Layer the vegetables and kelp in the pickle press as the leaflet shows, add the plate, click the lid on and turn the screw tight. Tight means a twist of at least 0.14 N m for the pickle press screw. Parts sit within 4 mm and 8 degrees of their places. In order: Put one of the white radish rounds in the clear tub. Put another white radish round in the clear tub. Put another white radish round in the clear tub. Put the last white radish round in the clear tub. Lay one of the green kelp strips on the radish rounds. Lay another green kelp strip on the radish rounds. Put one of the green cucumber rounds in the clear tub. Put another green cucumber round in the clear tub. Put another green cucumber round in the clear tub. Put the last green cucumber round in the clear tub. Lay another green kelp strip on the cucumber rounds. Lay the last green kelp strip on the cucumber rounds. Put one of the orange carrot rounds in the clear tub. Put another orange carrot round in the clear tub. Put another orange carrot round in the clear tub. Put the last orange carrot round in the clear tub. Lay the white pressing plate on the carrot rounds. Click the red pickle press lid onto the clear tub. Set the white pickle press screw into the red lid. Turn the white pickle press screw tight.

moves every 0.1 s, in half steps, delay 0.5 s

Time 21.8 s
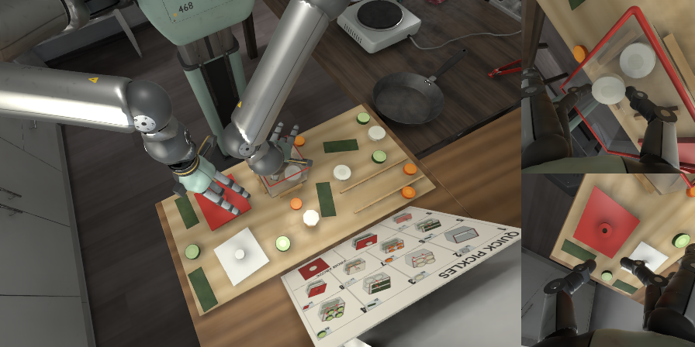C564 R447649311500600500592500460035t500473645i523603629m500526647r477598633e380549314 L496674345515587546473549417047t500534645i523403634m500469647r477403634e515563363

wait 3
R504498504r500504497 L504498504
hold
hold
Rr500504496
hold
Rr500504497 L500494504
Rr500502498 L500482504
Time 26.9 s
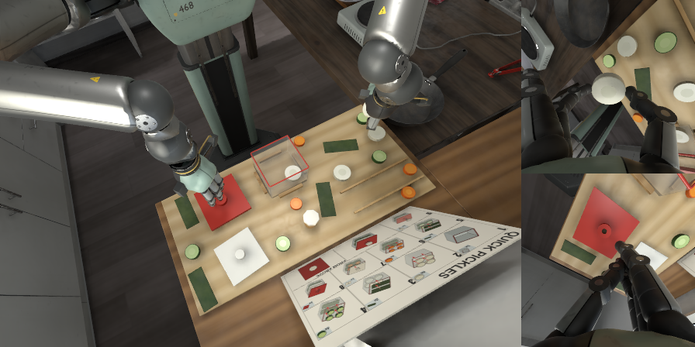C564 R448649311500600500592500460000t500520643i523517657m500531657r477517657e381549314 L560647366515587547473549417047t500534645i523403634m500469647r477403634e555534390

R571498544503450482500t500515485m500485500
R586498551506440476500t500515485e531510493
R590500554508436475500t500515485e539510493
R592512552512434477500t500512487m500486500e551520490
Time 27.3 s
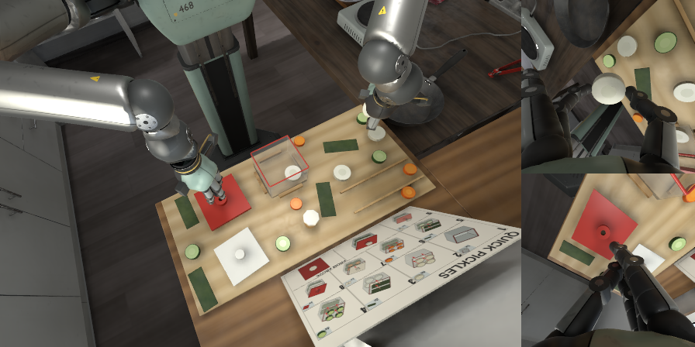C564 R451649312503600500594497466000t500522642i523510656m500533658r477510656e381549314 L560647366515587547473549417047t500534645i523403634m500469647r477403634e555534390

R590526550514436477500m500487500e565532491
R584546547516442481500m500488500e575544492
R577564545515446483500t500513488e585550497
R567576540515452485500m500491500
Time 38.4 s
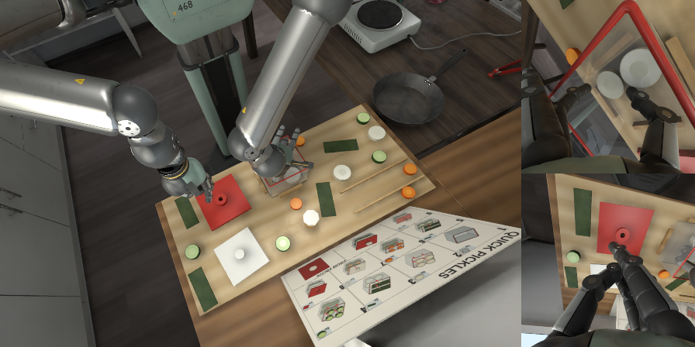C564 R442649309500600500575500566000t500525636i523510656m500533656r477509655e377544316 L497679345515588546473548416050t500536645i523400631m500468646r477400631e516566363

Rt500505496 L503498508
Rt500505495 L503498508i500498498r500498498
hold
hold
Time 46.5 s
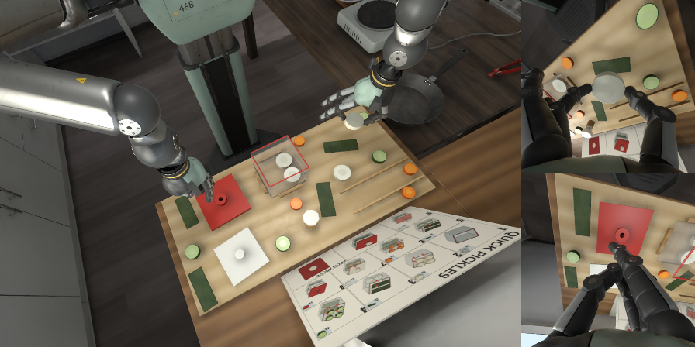C564 R443649309500600500575500566000t500525636i523510656m500533656r477509655e377544316 L543651360480598504596520479047t500533645i523408637m500468647r477408637e584556422

Rm500488500 L404502468505506516500
Rt500506494m500488500 L406510466505506514500e461520435
L408524468503504514500e457526438
Rt500506495 L416546471503504514500
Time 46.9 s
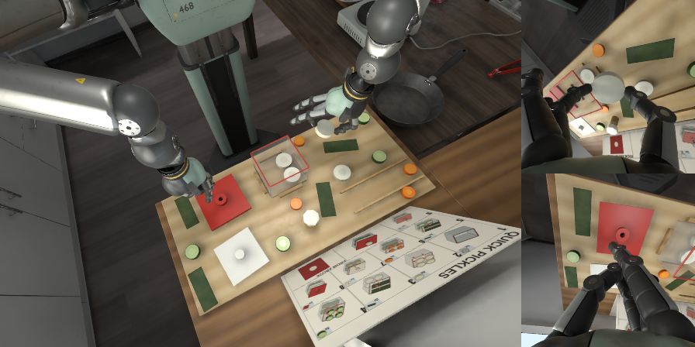C564 R442649309500600500575500566000t500526636i523510656m500533655r477509655e377545316 L522650352470595508592531476047t500533645i523408637m500468647r477408637e578557408

Rm500488499 L428564476503504512500
L449574482501502508500
Rt500505495 L467576489500502506500
Rt500506495 L484560497
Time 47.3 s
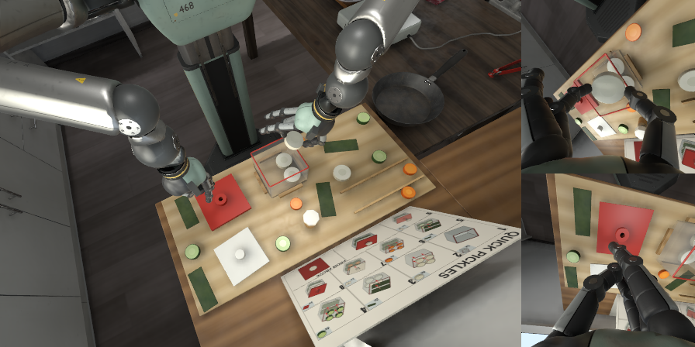C564 R442649309500600500575500566000t500526636i523510656m500534656r477509655e377544316 L501653345460591513587542473047t500533645i523408637m500468647r477408637e570562395

L496536502
L502516504
L502506504
Rm500488499
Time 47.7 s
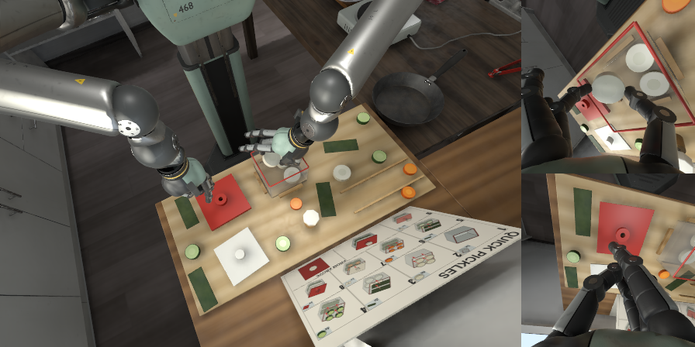C564 R442649309500600500575500566000t500526636i523510656m500534656r477509655e377544316 L489668340455588516583548472047t500533645i523408637m500468647r477408637e562573385

hold
Rm500488498
hold
Rm500488499
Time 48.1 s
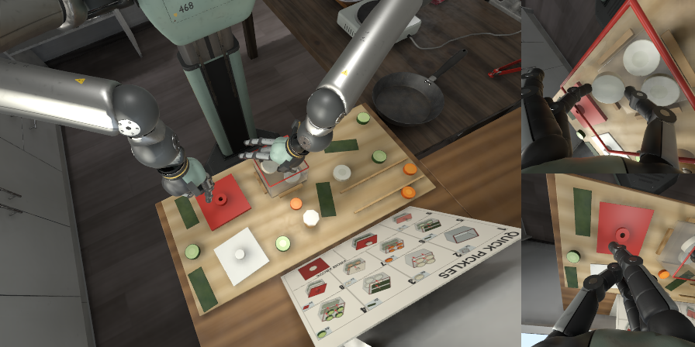C564 R442649309500600500575500566000t500526636i523510656m500534656r477509655e377544316 L488674340454587516583548471047t500533645i523408637m500468647r477408637e561577385

hold
hold
hold
Rt500505495m500488500 L502498502
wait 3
Rt500506495 L497506508500498500500
Rm500488499 L495514512
L495520510
L498522506t500497500i500501501m500505499r500501501
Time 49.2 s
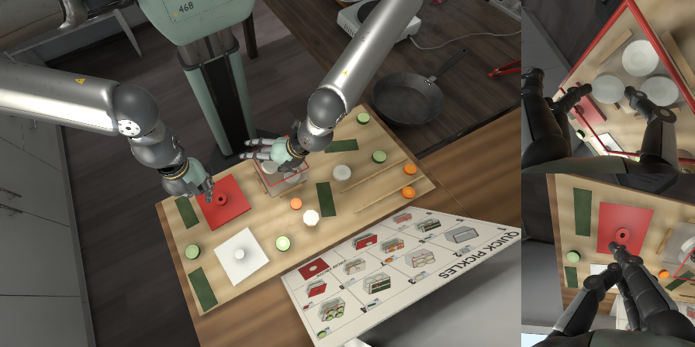C564 R442649309500600500575500566000t500526636i523510656m500534656r477509655e377544316 L488674340454588516583548471047t500533645i523408637m500468647r477408637e561577385

L500514504t500499500m500502500
Rt500506495 Lt500501500i500499500m500499500r500499500
Li500500499r500500499
Rm500488498 Lt500501500m500499500
Lt500501500m500499500
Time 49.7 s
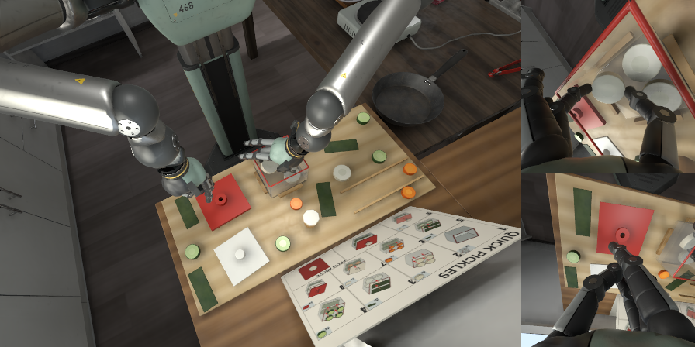C564 R442649309500600500575500566000t500526636i523510656m500534656r477509655e377544316 L488677342454588515583548472047t500533645i523408637m500468647r477408637e560580385

Lt500502500i500499500m500498500r500499500
Rm500488499 Li500496498r500496498
Lt500501500i500495497r500495497
Li500494496r500494496
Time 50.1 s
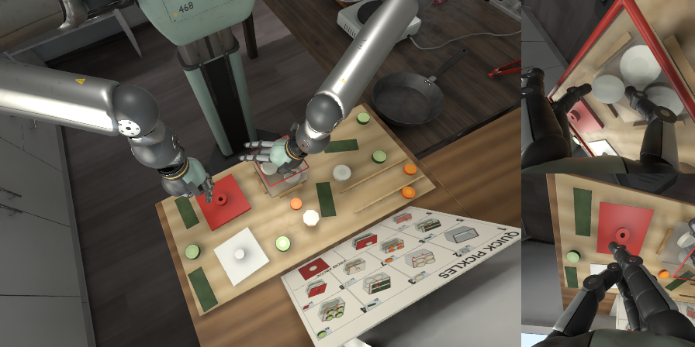C564 R442649309500600500575500566000t500526636i523510656m500533656r477509655e377544316 L488679342454588515583548472050t500535645i523409637m500467647r477409637e560580385

Rm500488500 Li500495496r500495496
Rt500502497m500489500
Rt500487507i500510501m500493500r500510502
Rt500466516i500529501m500512500r500528502
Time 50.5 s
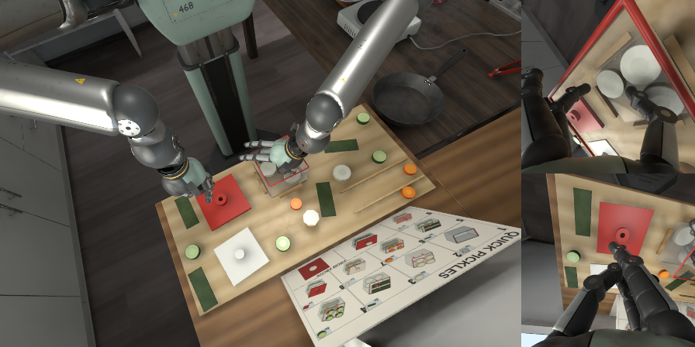C564 R442649309500600500575500566000t500526635i523510656m500534655r477509655e377544316 L488679342454588515583548472052t500536645i523406635m500466647r477406635e560580385

Rt500435519i500552496m500534496r500548497
Rt500410505i500549493m500541493r500556490
Rt500424496i500540490m500535490r500541490
Rt500450489i500522492m500521491r500521493 Lt500501500
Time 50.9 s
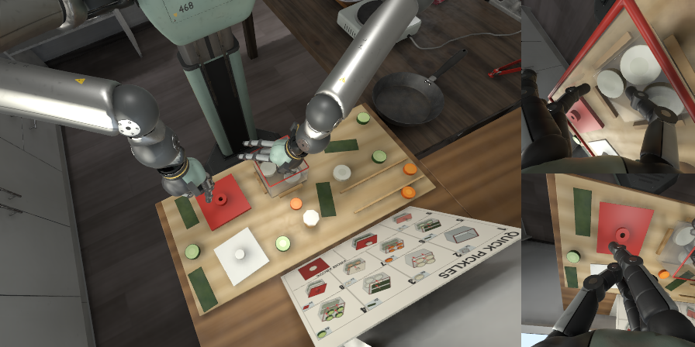C564 R442649309500600500575500566000t500524637i523511656m500533656r477511656e377544316 L488679342454588515583548472052t500536645i523401632m500465647r477401632e560580385

Rt500477492m500508496r500508496
Rt500489495m500497501r500504498
Rt500496498i500500499m500498499r500501498 L500496502
R500498500t500502499i500495500m500497498r500497499 L500486502
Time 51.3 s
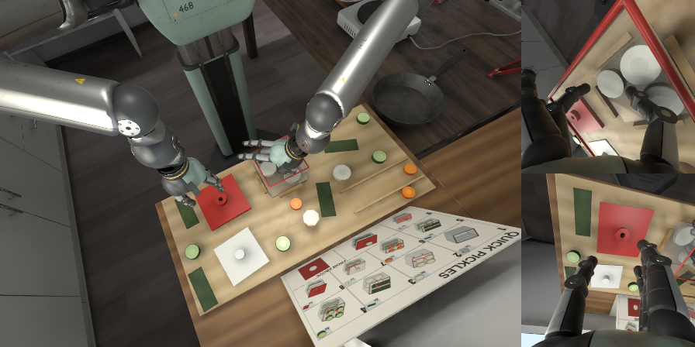C564 R442649309500600500575500566104t500448653i523563652m500570650r477565651e377544316 L488679342454588515583548472052t500536645i523401632m500465647r477401632e560580385

R500498496500502500500t500507500i500492500m500495497r500493500 L502470502t500502500i500499500m500498500r500499500
R499498488t500510500i500490500m500493498r500491500 L504442502500498500500t500505500i500498499m500496500r500498499e510462503
R498498482500502500500t500509500i500490500m500493499r500489500 L508418503500496500500i500498498m500496500r500498498
R498498476t500508499i500490499m500492499r500489499 L524410502499486494500i500498499r500498499
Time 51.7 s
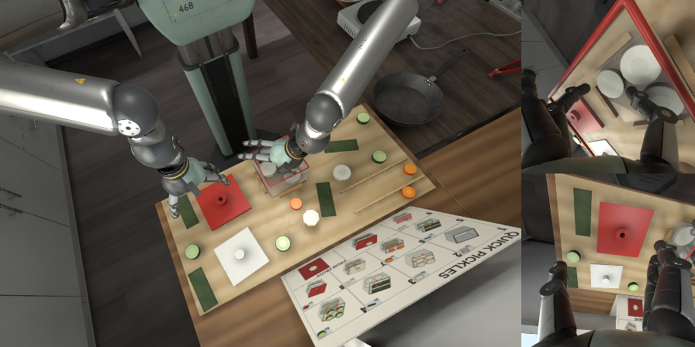C564 R442649309500600500575500566126t500424645i523573647m500571650r477573647e377544316 L488679342454588515583548472053t500536645i523401632m500465647r477401632e560580385

R499498470498504500500t500507499i500490499m500490499r500489499 L544416500497472488500
R499498462498504500500t500507499i500490500m500489500r500490500 L568436498497456484500
R498498458500504500500t500507499i500489500m500489500r500490500 L587458497500444478500
R498498454500506500500t500508499i500489500m500489500r500489500 L595480496502438476500
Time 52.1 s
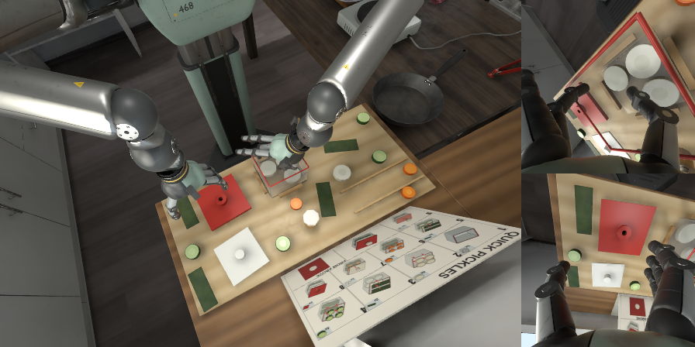C564 R442649306500600500576500566111t500434646i523562647m500563647r477562647e377545316 L488667341454588514583548473059t500539645i523399631m500463647r477399631e563573387

R498498454t500508500i500488500m500489500r500488500 L595492492504438474500e521478532
R496498453500504500500t500509500i500488500m500488500r500488500 L595502492506436474500
R496498453500506500500t500510500i500488500m500488500r500488500 L595508492510436475500
R496498453498506500500t500510500i500488500m500488500r500488500 L589528493512440479500
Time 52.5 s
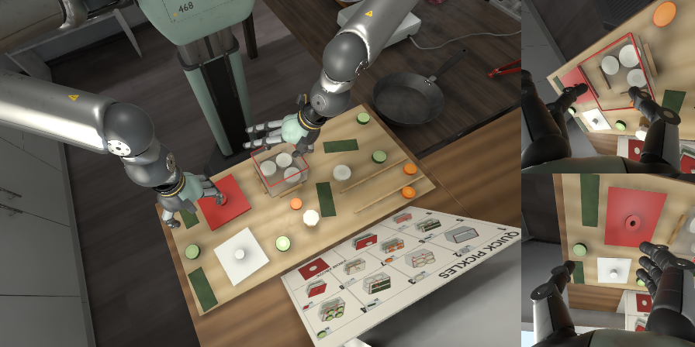C564 R441649297500600500577500563091t500442645i523550647m500551647r477549647e377545315 L502653340463593500593537501061t500541645i523398629m500461647r477398629e573564398

R496500453498504500500t500510500i500495500m500489500r500495500 L583546491512444481500
R496504453500504500500t500510500i500495500m500495500r500495500 L569562494511454485500
R498508454500504500500t500511500i500497500m500496500 L553568494511464489500
R498512456498504500500t500512500e523524490 L532556499507478493500
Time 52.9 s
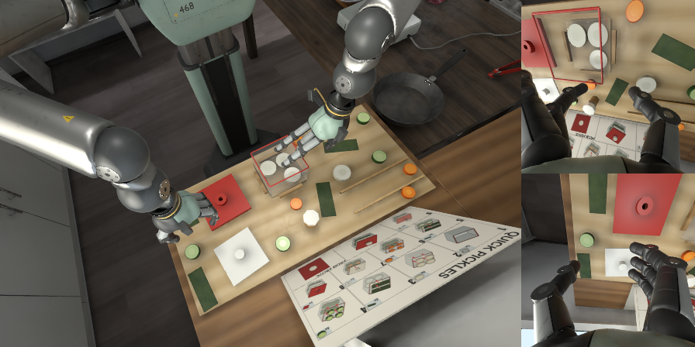C564 R441649287500600501580500560069t500451645i523536647m500538647r477536646e379547315 L524653338483598491586519547061t500541645i523398629m500461647r477398629e576561403

R496518457498506500500t500502500m500497500 L514534501
R495524459t500502500i500497500m500497500r500497500 L502514502
R497526462498504500500t500502500i500499500m500499500r500499500 L498504504500500500500
R499528466498504500500t500501500 L500500502
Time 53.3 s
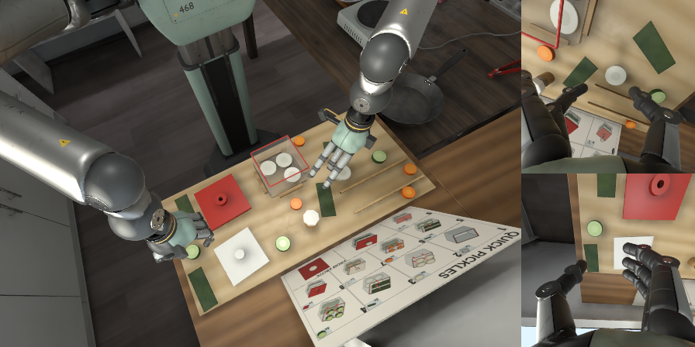C564 R440650276500600501582500558049t500462645i523529647m500529647r477529647e383548314 L540666336496600497565505576061t500541645i523398629m500461647r477398629e574567400

R499532468500504500500t500504500i500499500m500499500r500499500 L500500502
R499536468t500502500i500501500m500501500r500501500
R496538472498502500500t500501500e527546492
R498536478498504500500t500503500e523544494
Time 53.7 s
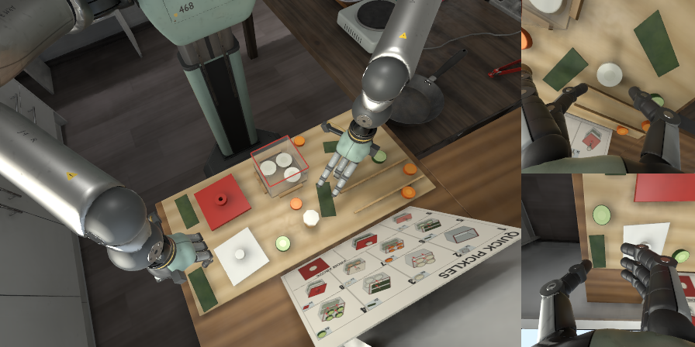C564 R439655266500600500584500555041t500467645i523526647m500526647r477526646e388554312 L542671336498600497563503578061t500541645i523398629m500461647r477398629e574570399

R495534484
R499526488t500502500
R500518494
R500512500
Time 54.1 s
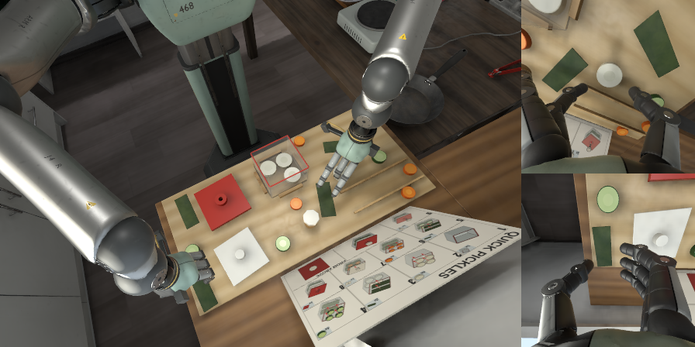C564 R439663259500600500585500553039t500469645i523526647m500526647r477527646e394561310 L542671336498600498563503578061t500541645i523398629m500461647r477398629e574569399

R500506502
hold
R500500504
hold
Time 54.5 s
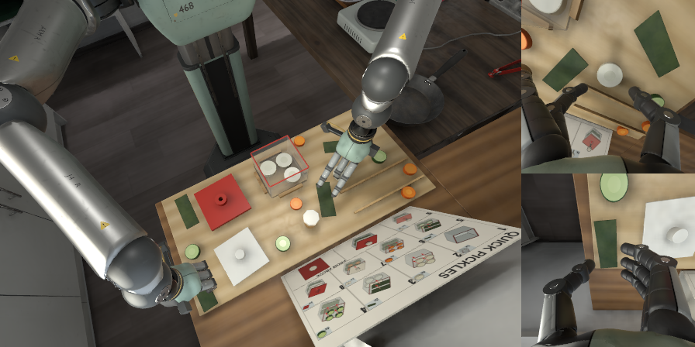C564 R438670255500600500586500552038t500471645i523527647m500527647r477527646e397566310 L542671336498600497563503578061t500541645i523398629m500461647r477398629e574570399

hold
hold
L498508504
L498522506498498500500
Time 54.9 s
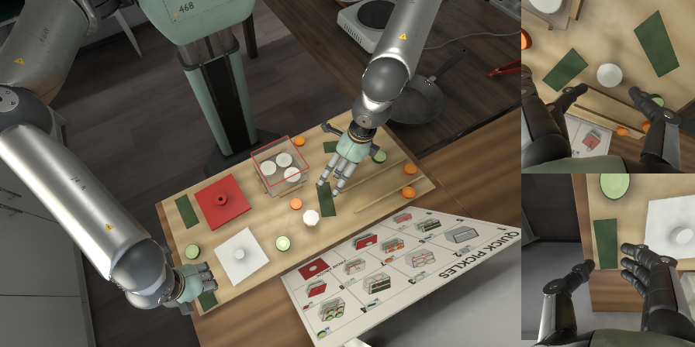C564 R439671255500600500586500552038t500471645i523527647m500527647r477527646e398567310 L542671336498600498563503578061t500541645i523398629m500461647r477398629e574570399

L498540506e495520492
L500550504e491524489
L500544502
L498528502
L498514504500500500500
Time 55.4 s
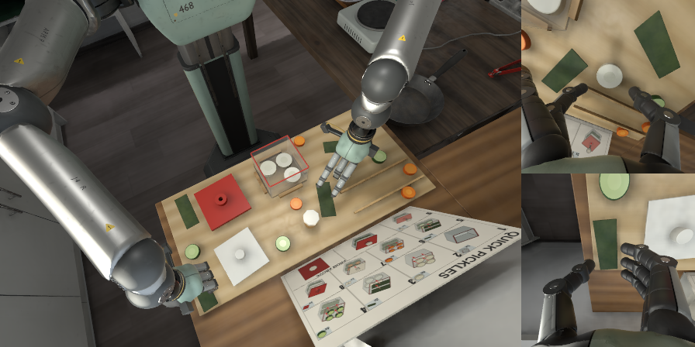C564 R439671255500600500586500552038t500471645i523527647m500527647r477527646e398567310 L542673336498600497562504578061t500541645i523398629m500461647r477398629e574571399

L500502502
hold
hold
Lt500496500m500504500
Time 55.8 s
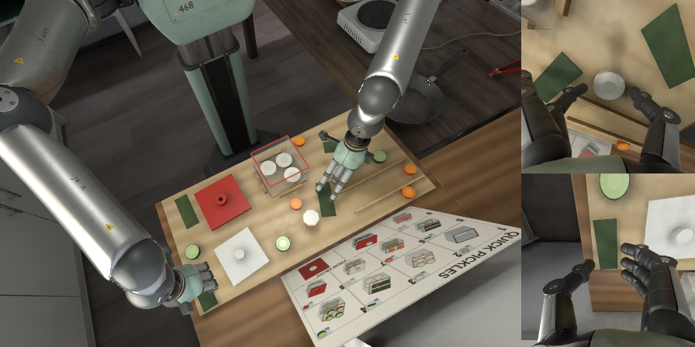C564 R439671255500600500586500552038t500471645i523527647m500527647r477527646e398567310 L541683337498600497562504578061t500541645i523398629m500461647r477398629e572576398

Lt500493500m500507500
Lt500490500m500510500
Lt500499500m500502500
Lt500496500i500503503m500506499r500503503
Li500506505r500506505
L500492502t500496500i500506505m500506499r500506505
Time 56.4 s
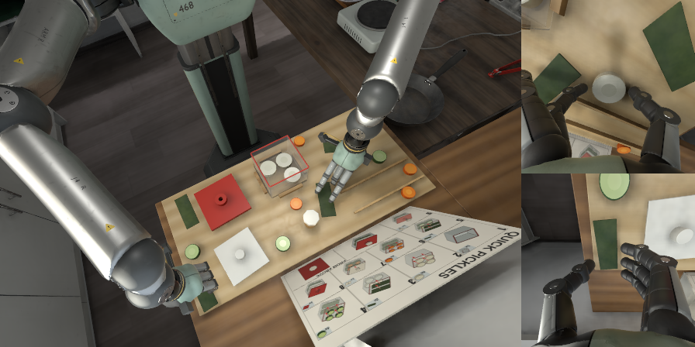C564 R439671255500600500586500552038t500471645i523527647m500527647r477527646e398567310 L541683337498600497562504578059t500540645i523398629m500463647r477398629e572576398

L500478502t500496499
L494454501i500504503r500504503
L484428503496498502500i500504503r500504503
L468416501492494505500i500504503r500504503
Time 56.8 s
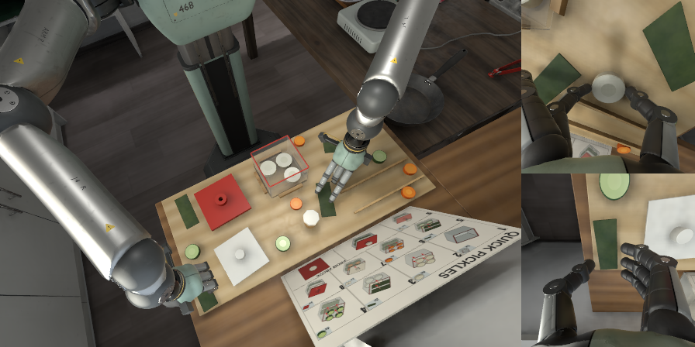C564 R439671255500600500586500552038t500471645i523527647m500527647r477527646e398567310 L541683337498600497562504578048t500535645i523399630m500469647r477399630e572576398

L452414500489490509500e509466517
L434426500485486511500e507472513
L420440497481484512500
L410460496479482512500
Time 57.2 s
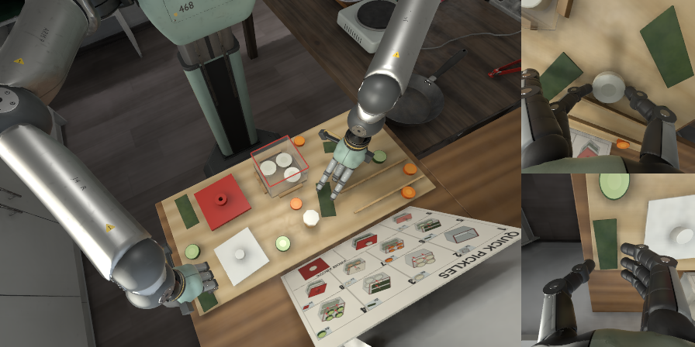C564 R439671255500600500586500552038t500471645i523527647m500527647r477527646e398567310 L541676336497600496562504579047t500534645i523405635m500469647r477405635e574572399

L406480496479482514500
L402494496477482514500
L400500496475480512500e484524473
L410514496475482510500
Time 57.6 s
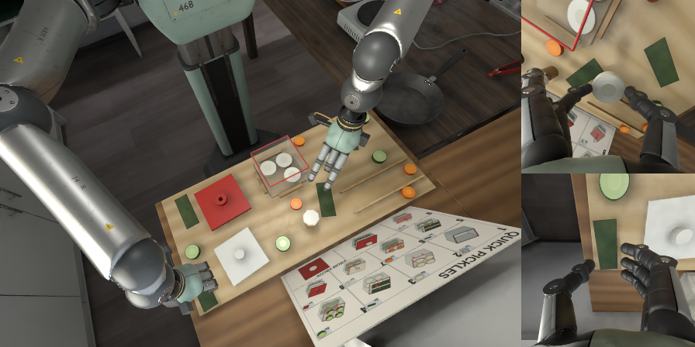C564 R439671255500600500586500552038t500471645i523527647m500527647r477527646e398567310 L528659336491599485554517583047t500534645i523408637m500469647r477408637e576566403

L428534498481486508500
L452556500488492505500
L478572502494496503500
L494568503
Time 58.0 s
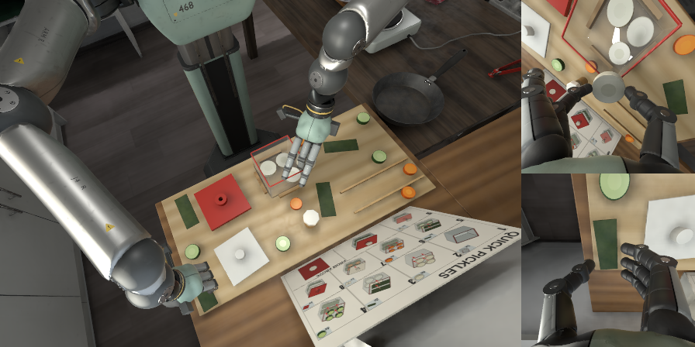C564 R439671255500600500586500552038t500471645i523527647m500527647r477527646e398567310 L507655334485593467539536585047t500534645i523408637m500469647r477408637e574570400

L502546502498500500500e498530506
L500524502e502512502
L500510502
hold
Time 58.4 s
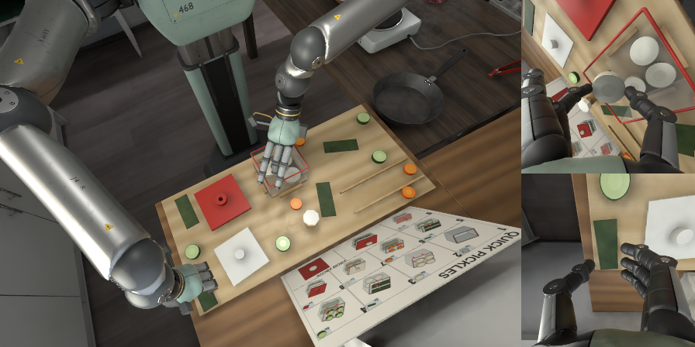C564 R438671255500600500586500552038t500471645i523527647m500527647r477527646e398567310 L493664333484588455529548583047t500534645i523408637m500469647r477408637e570582396

L500498502
hold
hold
R498508504500500498500 L496500502500500502500
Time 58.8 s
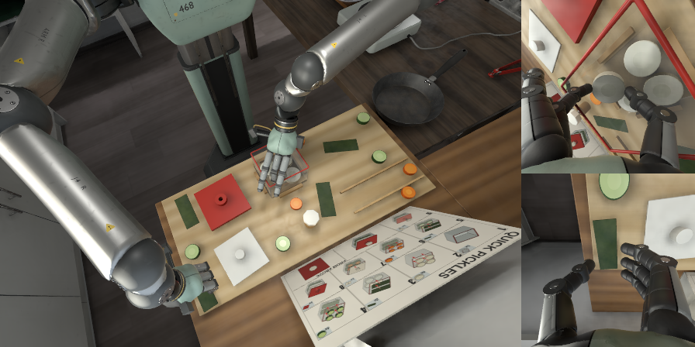C564 R439671255500600500586500552038t500471645i523527647m500527647r477527646e398567310 L493674333484588454529548583047t500534645i523408637m500469647r477408637e570586396

R496520504 L494504500500498502500
R496538504 L494512500
R498550502 L494518500
R500544504 L496516500
R502528504 L498512500t500497500m500504499
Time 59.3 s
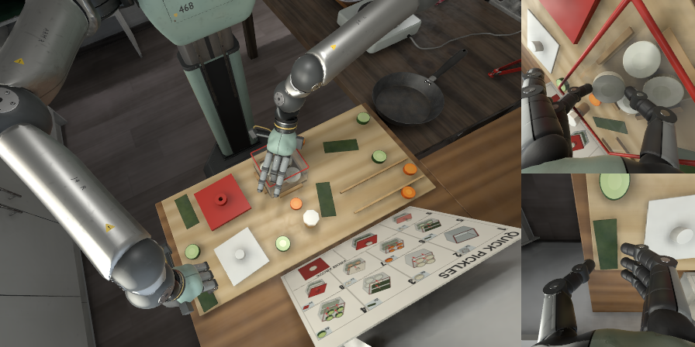C564 R439671255500600500586500552038t500471645i523527647m500527647r477527646e397567310 L493674333484588454529548583047t500534645i523408637m500469647r477408637e570586396

R500510504 Lt500499500m500501500
Lt500501500m500499500
hold
R500498502 Lt500501500m500499500
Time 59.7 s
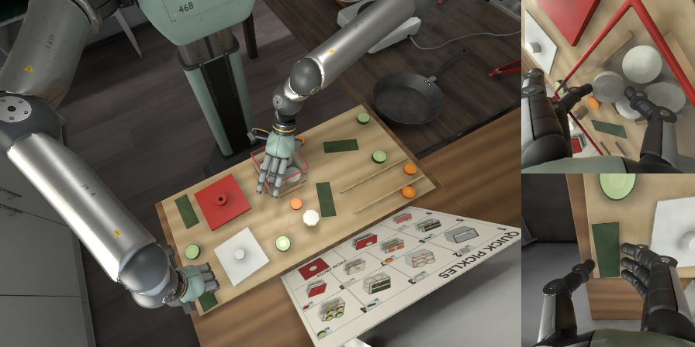C564 R438681255500600500586499552038t500471645i523527647m500527647r477527646e399574310 L492677332484588454528548583047t500534645i523408637m500469647r477408637e568589396

Lt500501500m500499500
Lt500502500i500499499m500498500r500499499
Lt500501500i500494496r500494496
Li500492494r500492494
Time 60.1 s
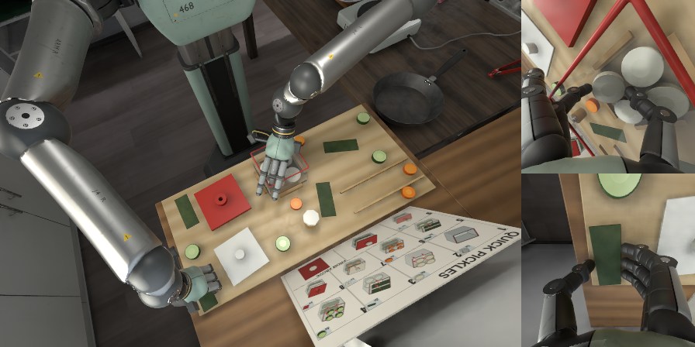C564 R438683255501600500586500552038t500471645i523527647m500527647r477527646e400575310 L491678332484587454528548583049t500535645i523408637m500468647r477408637e568589396

Li500492494r500492494
Rm500501500 Li500495496r500495496
Li500497497r500497497
R500496502
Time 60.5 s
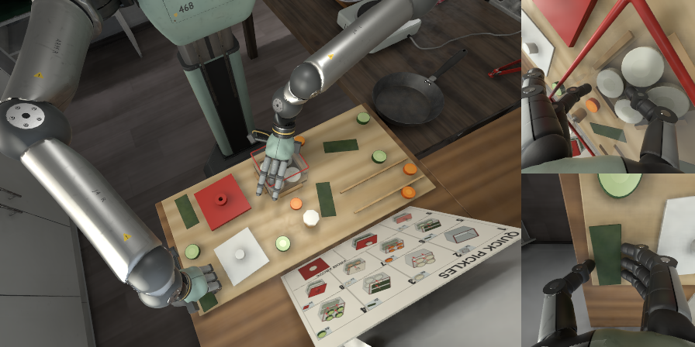C564 R438683255501600500586500552038t500471645i523527647m500527647r477527646e400575310 L491678332484587454528549583051t500536645i523408637m500467647r477408637e568589396

R500494504t500502500i500498500m500499500r500499500
R500494504t500506500i500495500m500495500r500495500
Rt500509500i500492500m500491500r500492500
Rt500511500i500489500m500489500r500489500
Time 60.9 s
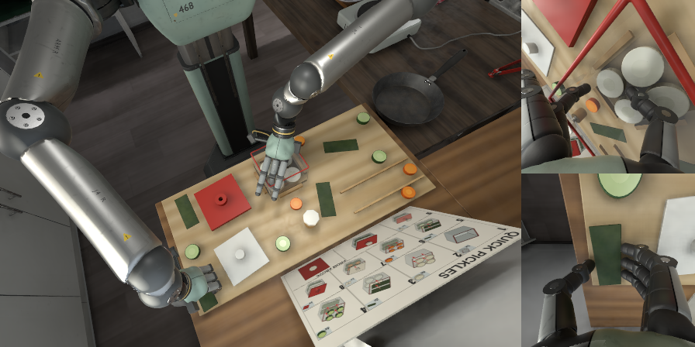C564 R438683255501600500585500552038t500471645i523527647m500527647r477527646e400575310 L491678332484587454528549583052t500536645i523399631m500466647r477399631e568589396

Rt500503500i500499500m500499500r500499500
Rt500504499i500499500m500499500r500499500
R500496504m500500499 L500496502
R501486506t500504498i500497499m500497499r500497499 L500484504
